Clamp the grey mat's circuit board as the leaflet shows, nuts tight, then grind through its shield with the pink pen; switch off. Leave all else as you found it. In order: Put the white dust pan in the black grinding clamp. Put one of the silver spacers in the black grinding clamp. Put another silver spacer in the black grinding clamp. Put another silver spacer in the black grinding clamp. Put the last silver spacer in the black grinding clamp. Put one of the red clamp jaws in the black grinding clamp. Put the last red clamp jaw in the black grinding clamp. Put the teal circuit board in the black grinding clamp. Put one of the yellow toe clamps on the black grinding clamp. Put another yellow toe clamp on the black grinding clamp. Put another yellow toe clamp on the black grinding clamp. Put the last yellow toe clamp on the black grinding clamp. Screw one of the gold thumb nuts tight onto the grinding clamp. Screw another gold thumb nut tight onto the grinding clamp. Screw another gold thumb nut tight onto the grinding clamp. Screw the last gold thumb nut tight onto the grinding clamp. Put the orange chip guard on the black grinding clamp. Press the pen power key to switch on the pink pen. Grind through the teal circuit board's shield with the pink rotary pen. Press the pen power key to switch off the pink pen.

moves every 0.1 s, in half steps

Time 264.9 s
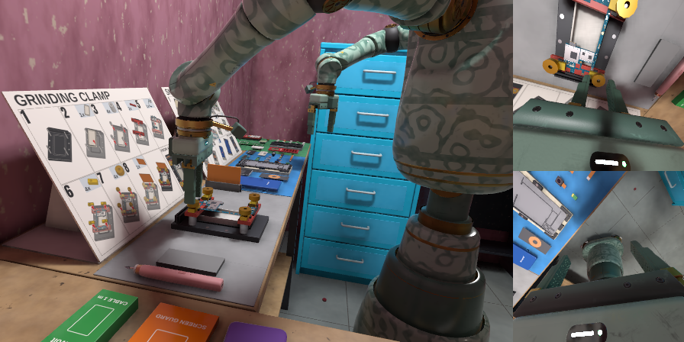C516 R559549539500600500571500571110e619464568 L471566409500600501488501401031e518472369

L506464524500452500500
L507464540500434500500
L509470549500426500500
L510478555500424500485
L510482557500424500500
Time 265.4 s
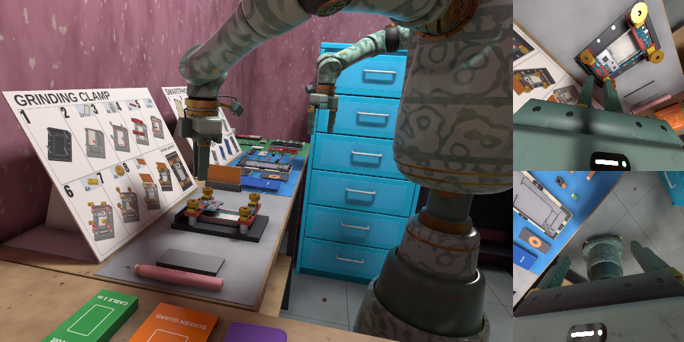C516 R559549539500600500571500571110e619464568 L473558421499600500549501413016e517473370

L510484559500424500500
L510488559500424500500
L510490559500424500500e490538525
L512492559500424500500e488534529
L510492559500424500500e488538533
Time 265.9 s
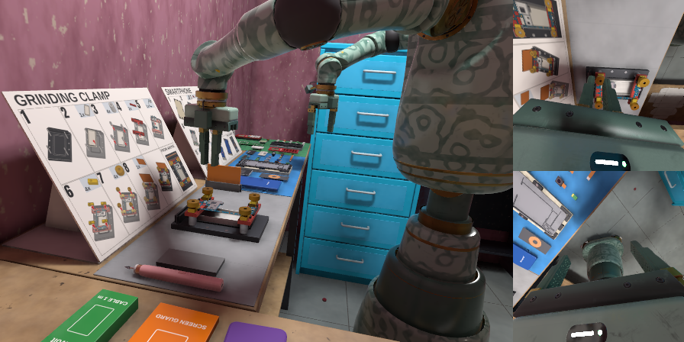C516 R559549539500600500571500571110e619464568 L476555437500600500594500467016e515483376

L510494561502422500500
L510494561502422500500
L512496559500424500500
L512498559500424500500
L510498561500424500500
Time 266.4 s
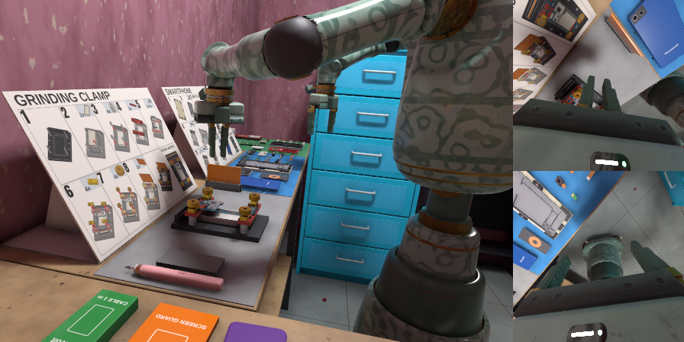C516 R559549539500600500571500571110e619464568 L479554453500600500592500538016e512494387

L510500561500424500500e489526551
L510502561500424500500e485512549
L510506559500424500500e483502547
L510510557500424500500e485502547
L509514549500430502500e491504541
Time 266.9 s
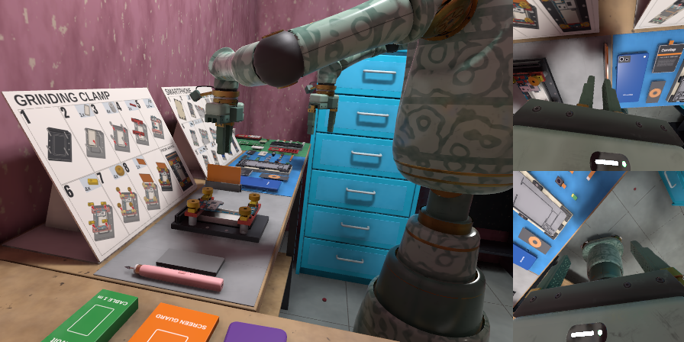C516 R559549539500600500571500571110e619464568 L482556470500600500545500589016e509498401

L506520536500444502500e496508530
L503522520500464500500e501508518
L502522506500484500500e501504508
L502514500
L500506498
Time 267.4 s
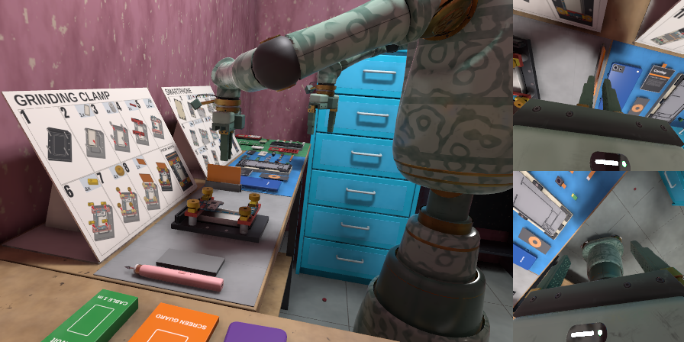C516 R559549539500600500571500571110e619464568 L482561473500600500524500597016e508499406

hold
hold
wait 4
L500520500
L498538500502498500500
L498540498
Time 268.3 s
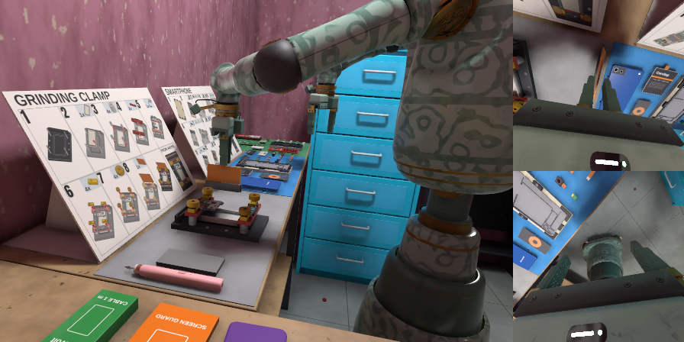C516 R559549539500600500571500571110e619464568 L482565473500600501523499597016e509501406

L500532498
L502522500
L502512500
L500504500
hold
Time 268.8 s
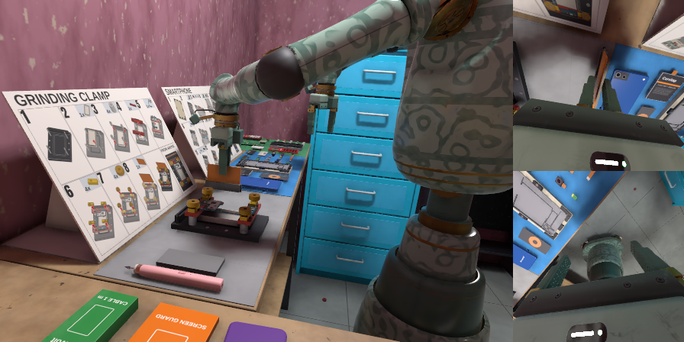C516 R559549539500600500571500571110e619464568 L482571473500600501523499597016e510504407

hold
L500500500500500500484
hold
hold
L502498500
hold
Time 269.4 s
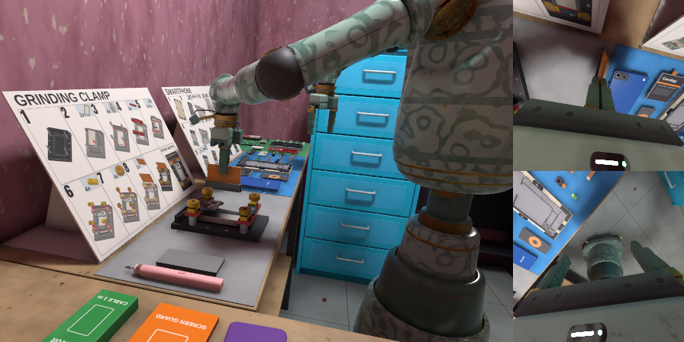C516 R559549539500600500571500571110e619464568 L482571473500600501523499597002e510504407

hold
L500488500
L500476500
L502454500500502500500
L500438494500508500500
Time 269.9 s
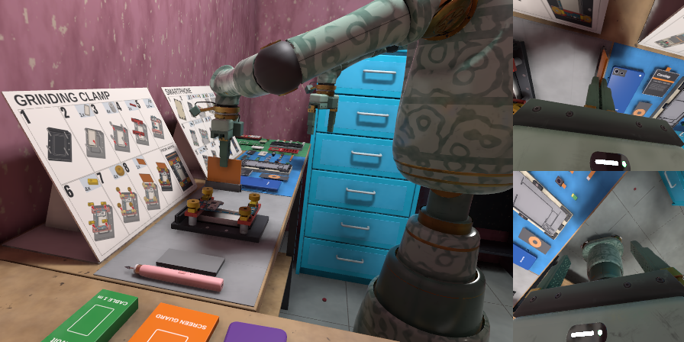C516 R559549539500600500571500571110e619464568 L482564473500600501524499597002e509501406

L492438472500530500500
L486448447500554500500
L479460423500568498500
L474474410500572498500
L471484404500574500500
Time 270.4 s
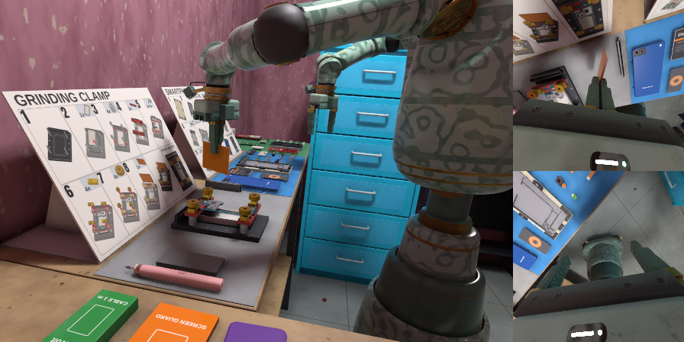C516 R559549539500600500571500571110e619464568 L476553455500600501572499570002e508489392

L473492402500576500500
L473498402500576500500
L471504402500576500500
L471512402500574500500
L474520408500572502500
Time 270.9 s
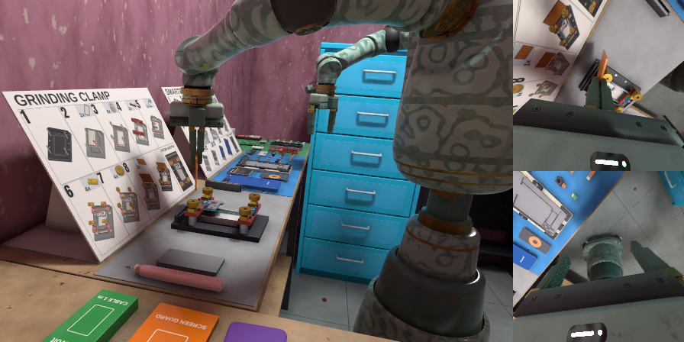C516 R559549539500600500571500571110e619464568 L468554429500600501600500506002e513478377

L481530429498562502500
L487534453498548500500
L495530478500526500500
L500522494
L502510500500502500500
